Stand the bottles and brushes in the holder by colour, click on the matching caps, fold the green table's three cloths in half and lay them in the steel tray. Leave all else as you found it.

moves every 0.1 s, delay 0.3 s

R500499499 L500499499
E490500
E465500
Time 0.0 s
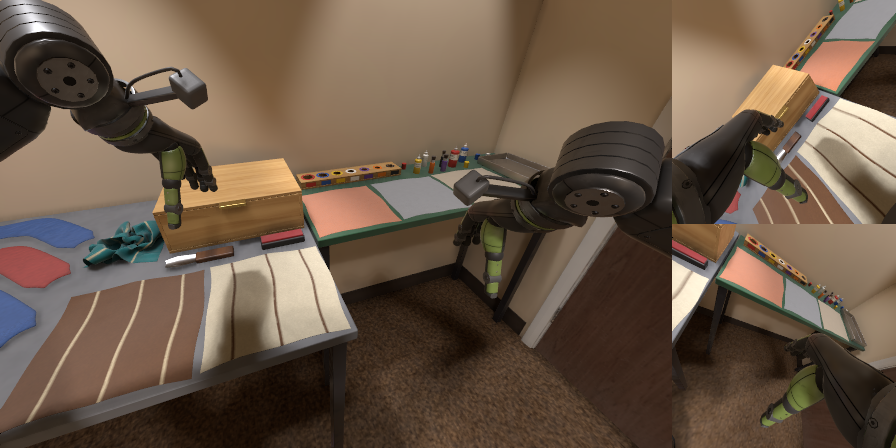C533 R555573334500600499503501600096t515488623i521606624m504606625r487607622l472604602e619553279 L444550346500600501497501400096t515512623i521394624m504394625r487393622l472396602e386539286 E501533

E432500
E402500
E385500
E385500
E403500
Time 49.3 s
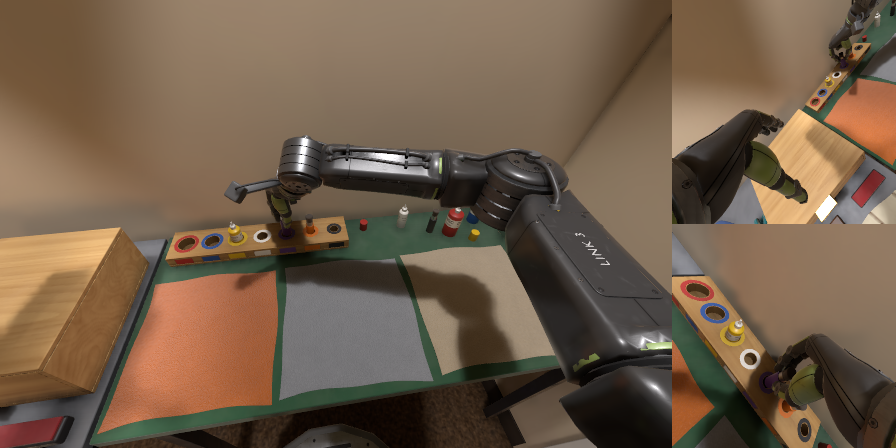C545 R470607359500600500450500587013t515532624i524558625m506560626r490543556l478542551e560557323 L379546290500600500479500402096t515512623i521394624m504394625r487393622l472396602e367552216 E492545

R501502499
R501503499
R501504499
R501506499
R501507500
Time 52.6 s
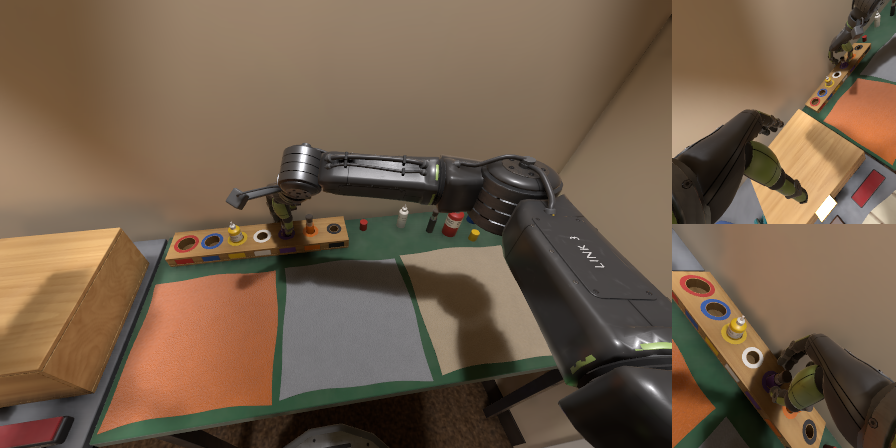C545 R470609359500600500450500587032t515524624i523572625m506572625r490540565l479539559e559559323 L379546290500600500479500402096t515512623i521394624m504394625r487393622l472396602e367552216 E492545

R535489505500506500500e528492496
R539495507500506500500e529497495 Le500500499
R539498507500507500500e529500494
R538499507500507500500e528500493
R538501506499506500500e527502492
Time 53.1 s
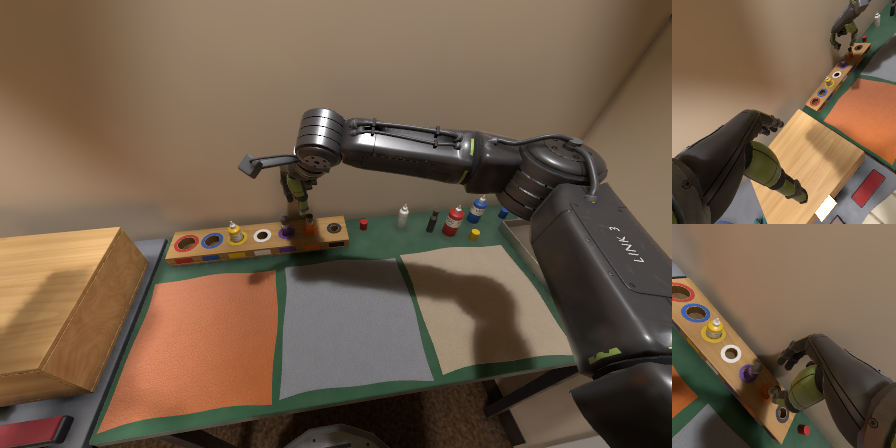C545 R481596361500600501456499590036t515521624i524572625m506572625r490540566l478539560e567551322 L379545290500600500479500402096t515512623i521394624m504394625r487393622l472396602e367552217 E492545

R538499506499506500500e526500491
R539499507500507500500
R539499508500507500500
R540499508500507500500
R540499509500507500500
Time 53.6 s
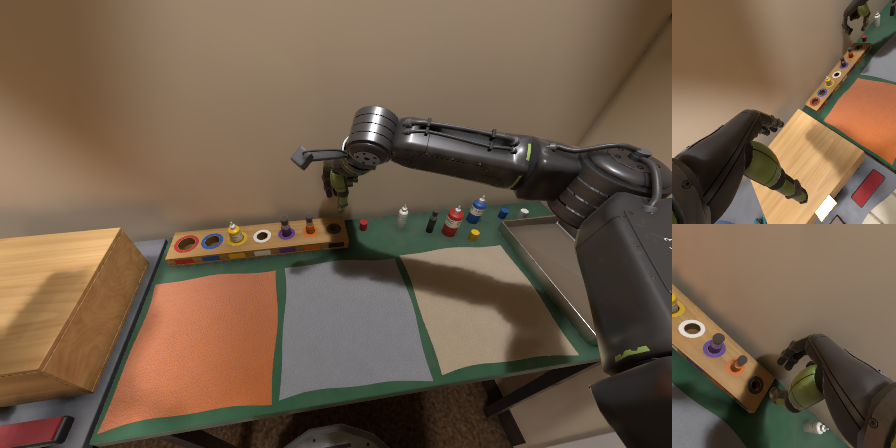C545 R502597365499600500468500595035t515521624i524572625m506572625r490540566l478539560e583552318 L378546290500600500479500402096t515512623i521394624m504394625r487393622l472396602e367552216 E492545

R540499510500507500500
R540499510500508500500m500504501e522497486
R539500510499508500500m500506501
R538503510499507500500
R534511510499506500500m499507500
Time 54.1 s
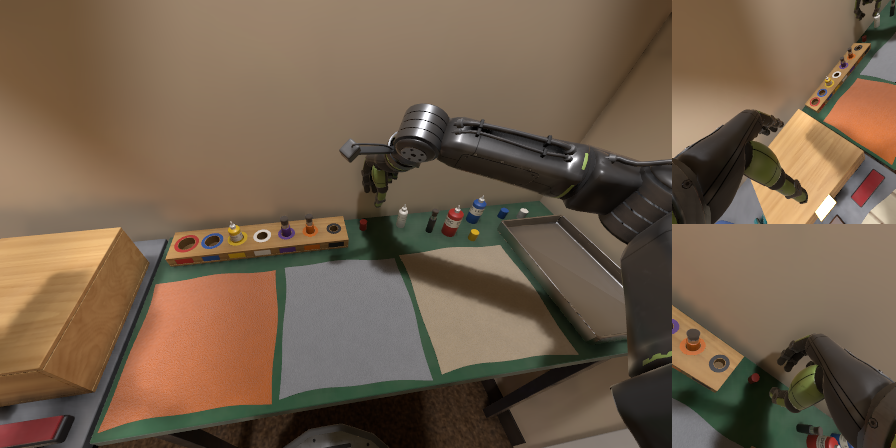C545 R523597369500600501480499598034t515521624i524572625m507569625r490540566l478539560e596554311 L378546290500600500479500402096t515512623i521394624m504394625r487393622l472396602e367552217 E492545

R528521510500505500500
R520529509499504500500m499508501
R510532507m499509501
R503529506m499510501
R500522506
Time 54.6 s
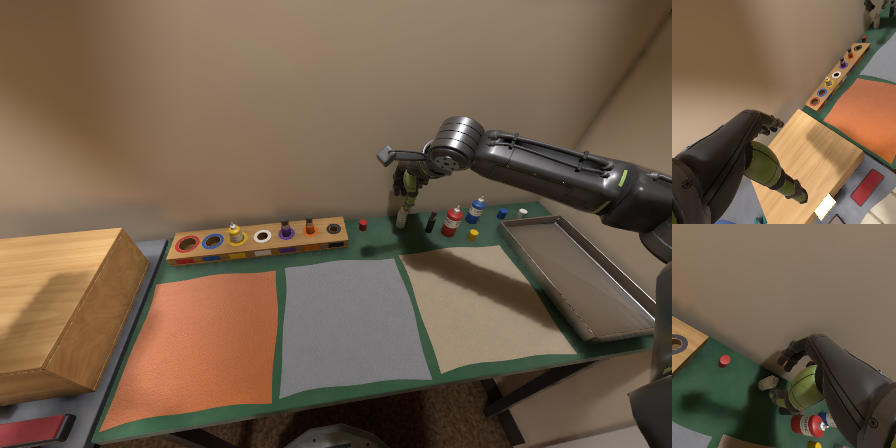C545 R540603373500600502490498600034t515522624i524572625m507568625r490540566l478539560e606556305 L378546290500600500479500402096t515512623i521394624m504394625r487393622l472396602e367552217 E492545

R499514506m500511500
R500508506
Rm501512500
Rm501512501
R500504506
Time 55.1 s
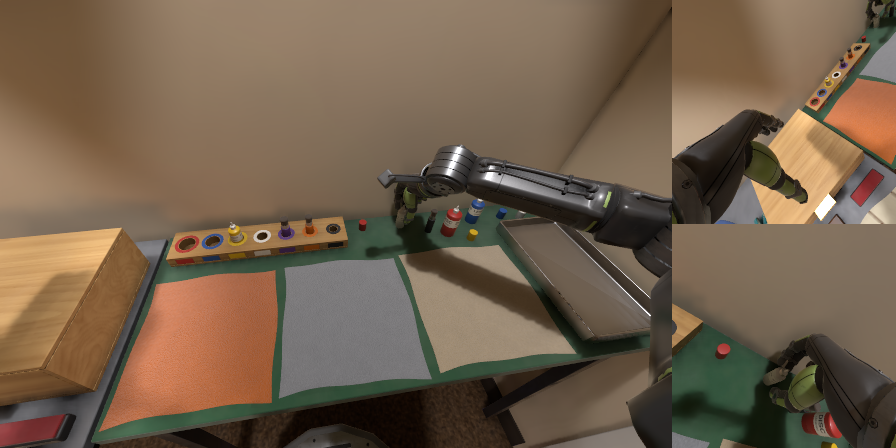C545 R541614373500600503492497600034t515522624i524572625m505570625r490540566l478539560e606561304 L378546290500600501479501402096t515512623i521394624m504394625r487393622l472396602e367552217 E492545

R500503504499499500500m501513501
R500501501501499500500
R500499500504500500500m501511500
R499498501508499501500m501508500e504500496
R499498502509499501500m501506500
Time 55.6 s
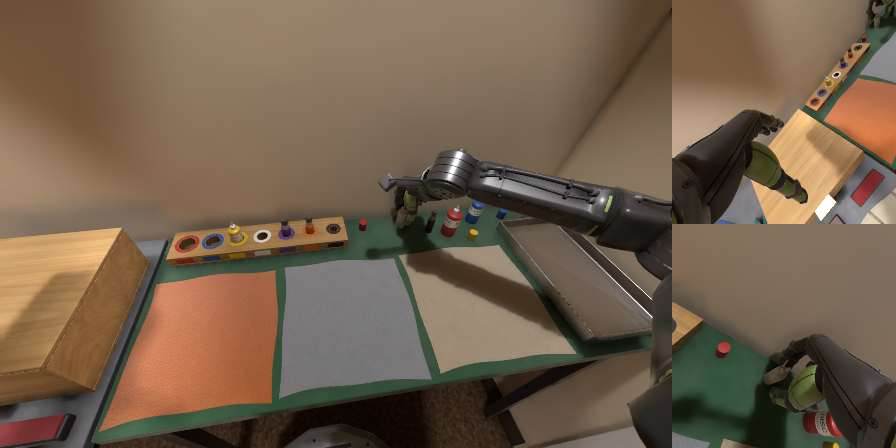C545 R541614372500600505492495600036t515522624i524572625m506574626r490540566l478539560e607561303 L378546290500600500479500402096t515512623i521394624m504394625r487393622l472396602e367552217 E492545

R499498502509499501500m501504500
R499499502508499501500m501501500
R499500502506500501500m500499500
R499500501504500501500m500498500
Rm500497500
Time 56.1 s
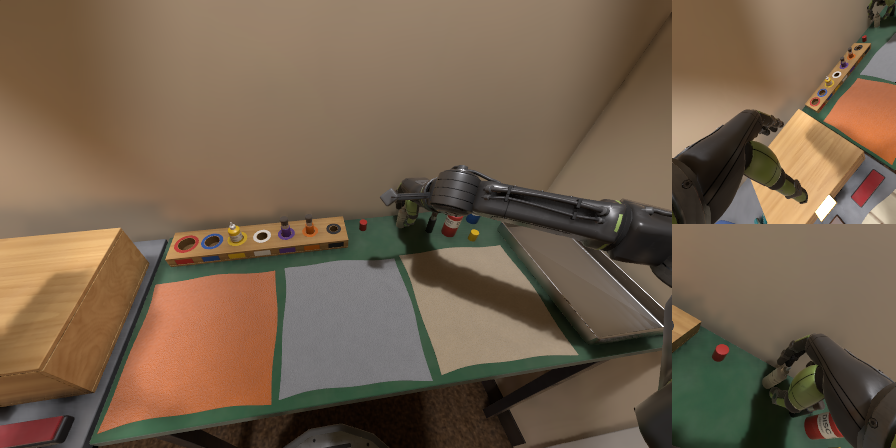C545 R541614372498598520492480598039t515522624i524572625m507580626r490540566l478539560e610563299 L378546290500600500479500402096t515512623i521394624m504394625r487393622l472396602e367552216 E492545

Rm500496500
Rm499495500
hold
R501501500t500504500i500495500m499494499
R501502500m500494499
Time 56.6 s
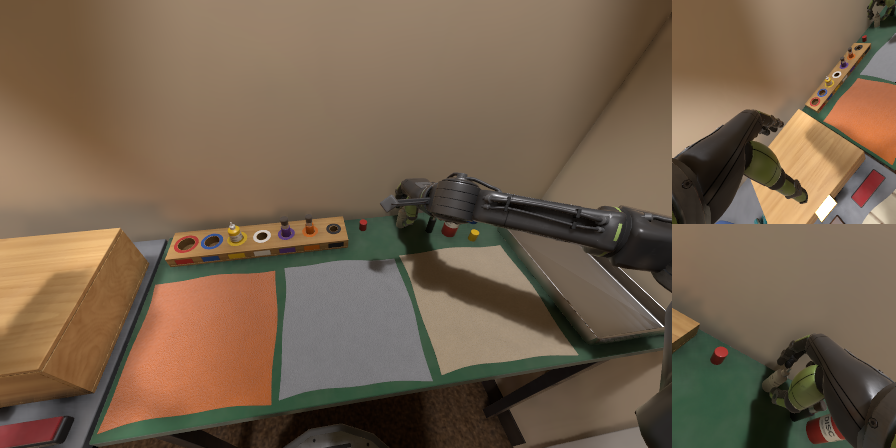C545 R541614373497597524492475597037t515521624i524572625m507575626r490540566l478539560e611564298 L378546290500600500479500402096t515512623i521394624m504394625r487393622l472396602e367552216 E492545

R501502500m500495500
R501501500t500503500i500495500m500496500
Rt500503500m500496500
Rt500503500i500495500m500495500
Rt500504500i500495500m500496500
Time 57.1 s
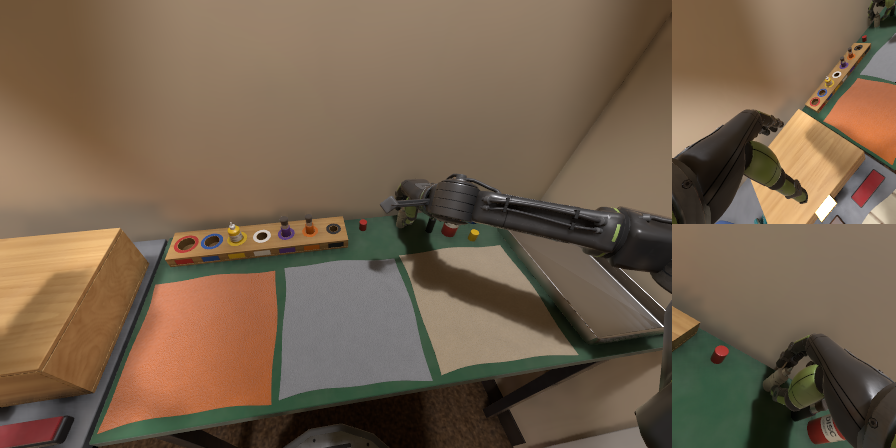C545 R541615373497597524492476597027t515525624i524567625m506567625r490540566l478539560e611564298 L378546290500600500479500402096t515512623i521394624m504394625r487393622l472396602e367552216 E492545

Rt500504500i500495500m500496500
Rt500504500i500495500m500495500
Rt500499500i499500500m500495500
Rt500503499i499498499m500499499
Rt500509498i499496499m500499499r500500498l500500498
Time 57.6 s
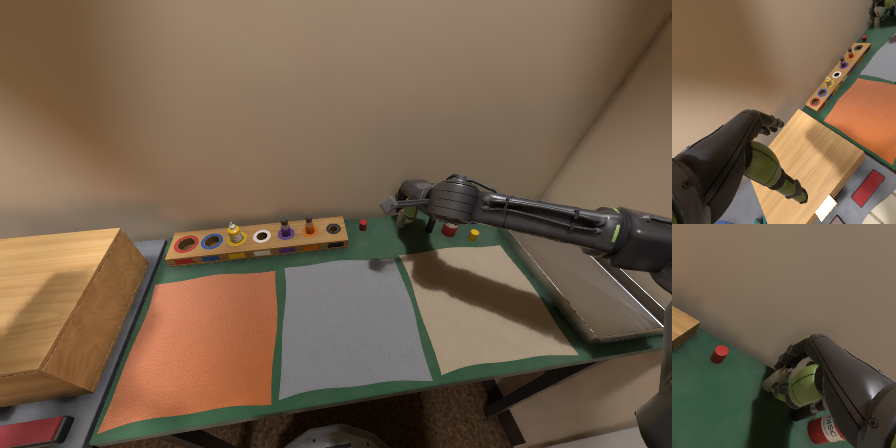C545 R541615373497597524492476597017t515529624i524561626m506562625r490540566l478539560e611564298 L378546290500600500479500402096t515512623i521394624m504394625r487393622l472396602e367552216 E492545

Rt501511498r500500497l501500497
Rt501509498i499496499m500498499
R500498499i499494498m500496498r500500497l501501497
R501490498m500495498r500500497
R501480497t501508498l500500498
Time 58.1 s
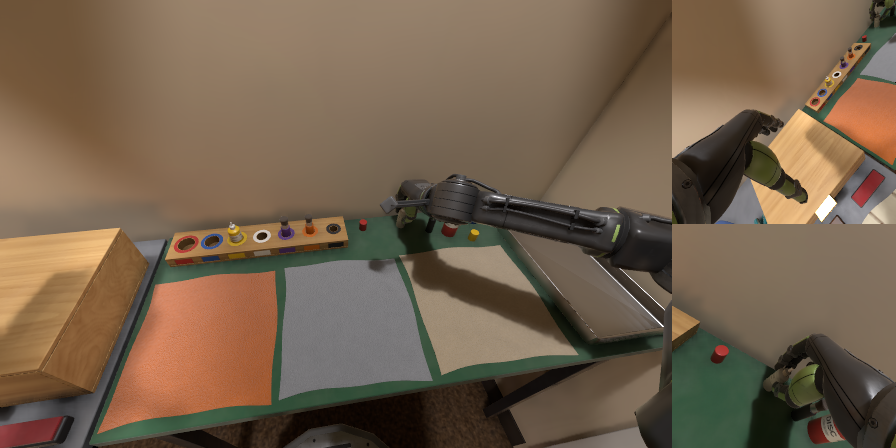C545 R541615373497597524492476597016t515530624i524561626m506561626r490540564l479539557e611564298 L378546290500600500479500402096t515512623i521394624m504394625r487393622l472396602e367552216 E492545

R501470495t501509498r500500497l500500498
R501465494m500497499l500500498e504483498
R501462494t501510498r500501497l500501498
R498465494t501510497l500501498
R486474494500498499500
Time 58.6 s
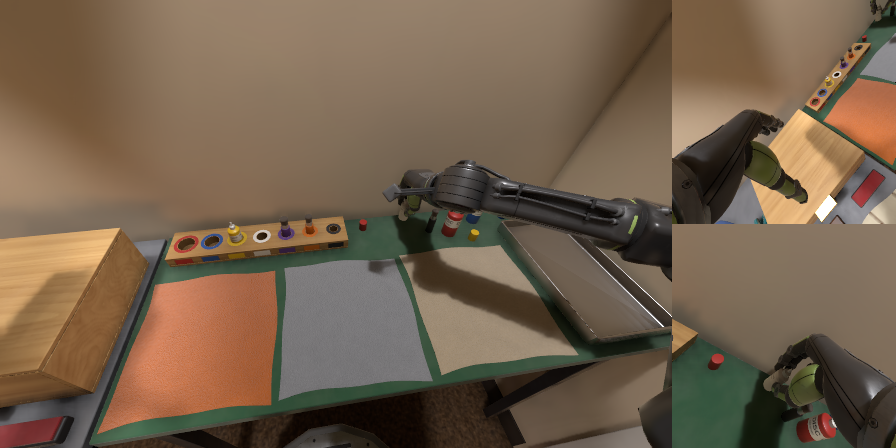C545 R541605371497597525492475597015t515530624i524560626m506560625r490540560l479540554e612562297 L378546290500600500479500402096t515512623i521394624m504394625r487393622l472396602e367552216 E492545

R474485494500496499500r499501498l500501499
R467493494500495500500m499496498l500501499
R464497494500495500500t501510497i499494498
R464499494500495500500t501511497r500502499e478497519
R464499495500495500500
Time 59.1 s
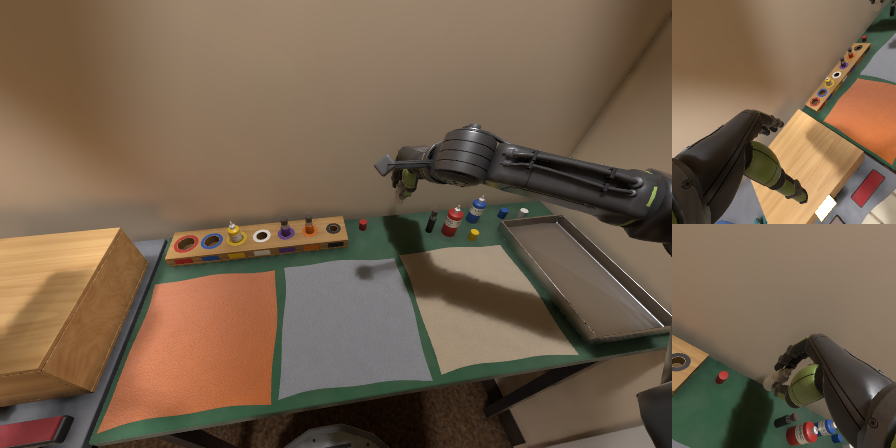C545 R533592368497597524488475596015t515530624i524560626m506560625r490541557l478541552e609555300 L378546290500600500479500402096t515512623i521394624m504394625r487393622l472396602e366552216 E492545

R465499495500495500500
R464500494500495501500
R465499494500495501500t501512497
R465499494500495500500e474498515
R465499494500495500500e473497512
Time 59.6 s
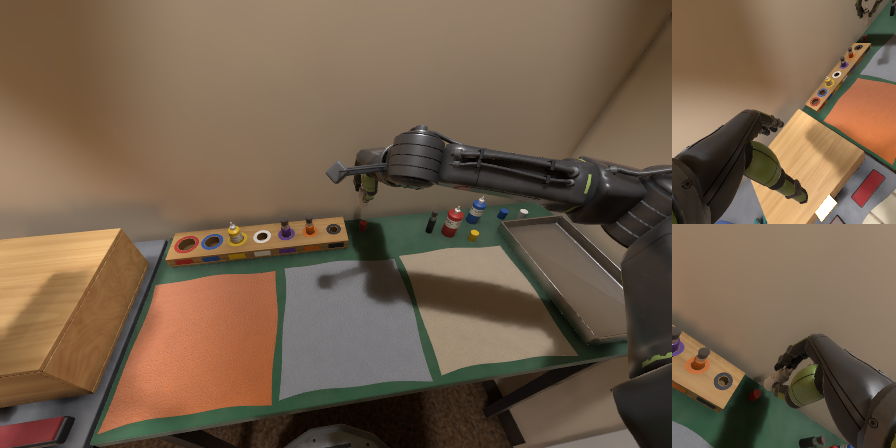C545 R512592365495597524479476595015t515530624i524560625m506560625r490543556l478542551e597555310 L378546290500600500479500402096t515512623i521394624m504394625r487393622l472396602e367552216 E492545

R464499494500495500500e472498512
R464499493500495500500e471499511
R465499494501495500500e471500510
R465499494501494501500e471501508
R465499494500494501500e472499506
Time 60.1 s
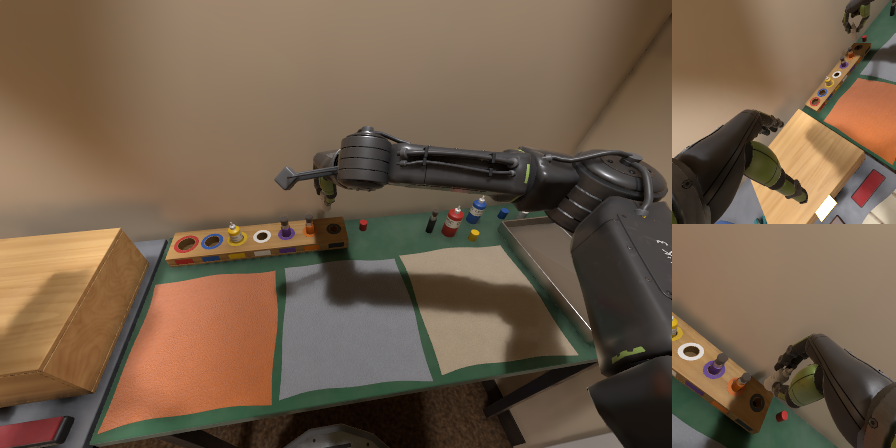C545 R492592362493597523470476592015t515530624i524560625m506560625r490543556l478542551e582554318 L378546290500600500479500402096t515512623i521394624m504394625r487393622l472396602e367552216 E492545

R465499494500495500500
R464499494500495500500
R465500494500495500500
R468505494501496501500
R474513494501496501500
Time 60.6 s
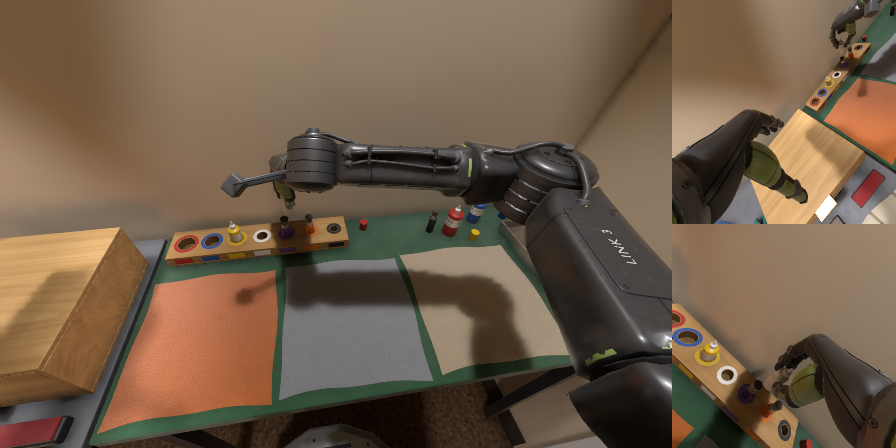C545 R471591359490597522461476589015t515530624i524560625m506560625r490543556l478542551e566554322 L378546290500600500479500402096t515512623i521394624m504394625r487393622l472396602e367552216 E492545

R483521496e483508500
R492526498
R499525499
R501519499
R502513499500499500500
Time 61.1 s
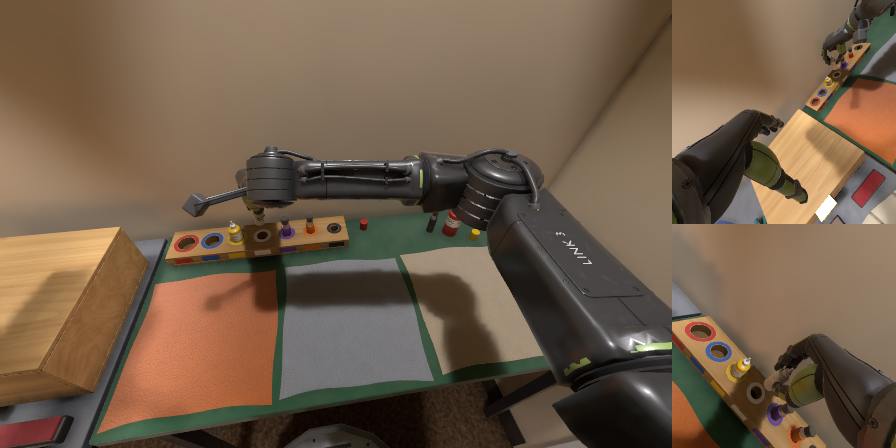C545 R457599357489597522455476586015t515530624i524560625m506560625r490543556l478542551e552556323 L379545290500600500479500402096t515512623i521394624m504394625r487393622l472396602e367552217 E492545

R501506499
hold
hold
R501498500499500500500
R502498500496500500500
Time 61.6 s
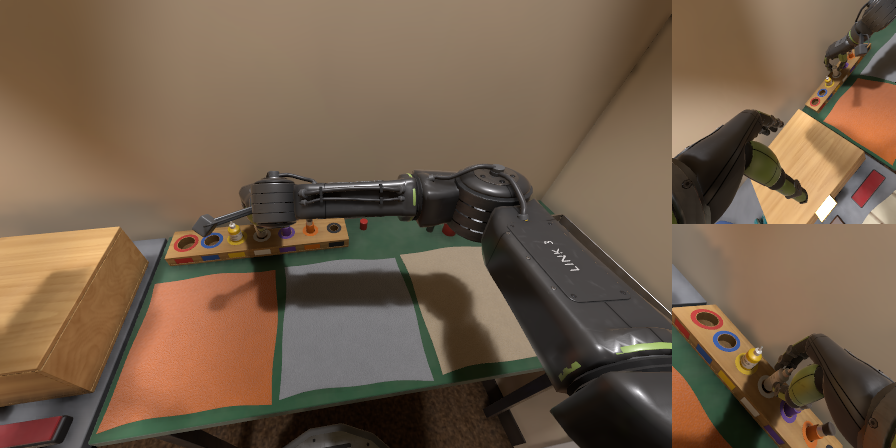C545 R457607356488597521454476586015t515530624i524560625m506560625r490543556l478542551e552562323 L379545290500600500479500402096t515512623i521394624m504394625r487393622l472396602e367552217 E492545

R502499500493500501500t502512497i498493498
R502499500494501501500
hold
R500498499500500500500
hold
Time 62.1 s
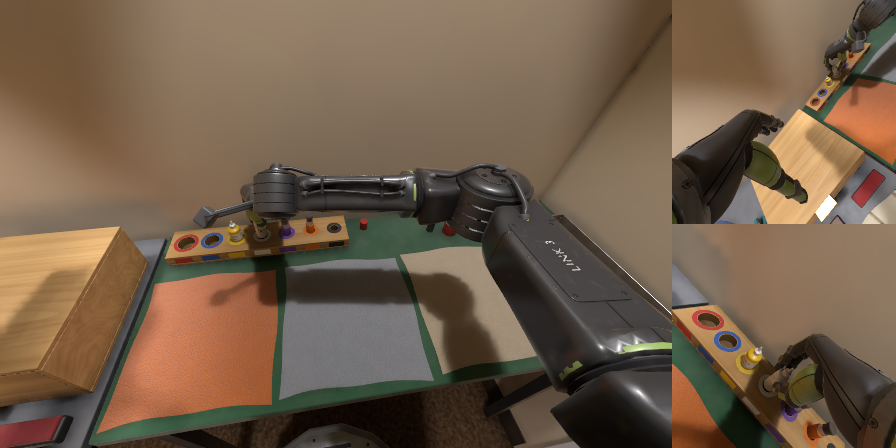C545 R457607357488598514455482587015t515530624i524560626m506560625r490543556l478542551e552562323 L379545290500600500479500402096t515512623i521394624m504394625r487393622l472396602e367552217 E492545

hold
R502499500
R502500500
R501501499
R501502499
R501504499
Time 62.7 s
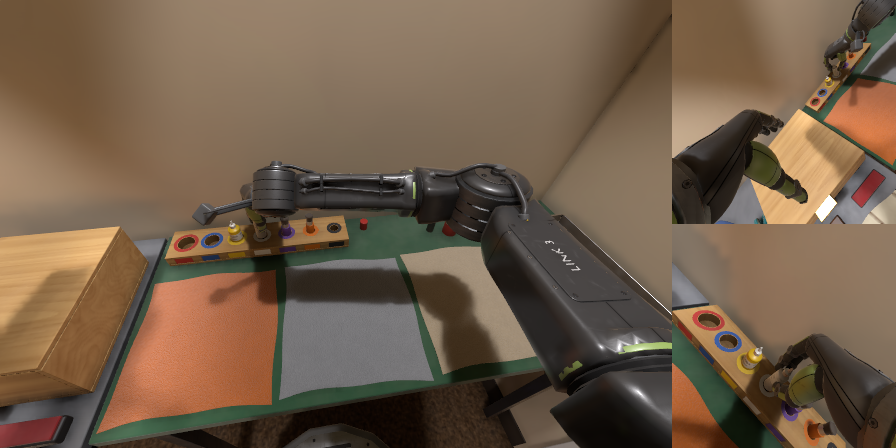C545 R457607357488598514455482587015t515530624i524560626m506560625r490543556l478542551e552562323 L379545290500600500479500402096t515512623i521394624m504394625r487393622l472396602e367552217 E492545

R501506499
R501506500
R501506500
R501505499
R501504499
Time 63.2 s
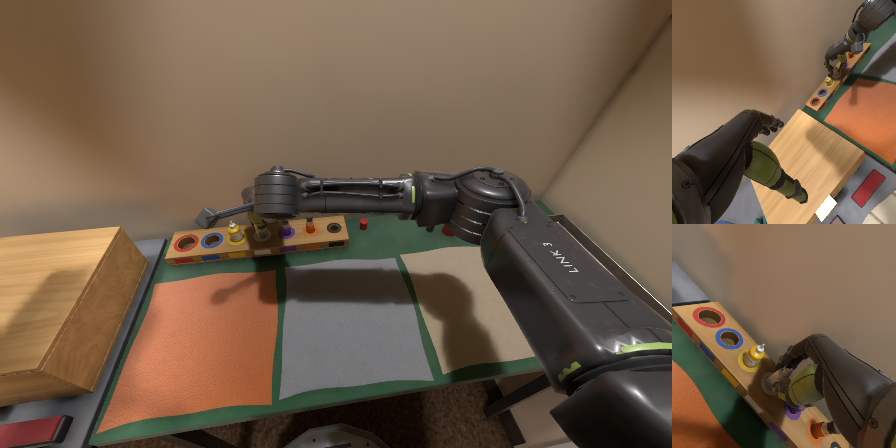C545 R457609356488598514455482587015t515530624i524560626m506560625r490543556l478542551e552563323 L379545290500600500479500402096t515512623i521394624m504394625r487393622l472396602e367552217 E492545

hold
hold
hold
Rt501506499i499496499m500498500
Rt500501500i500499500m500499500
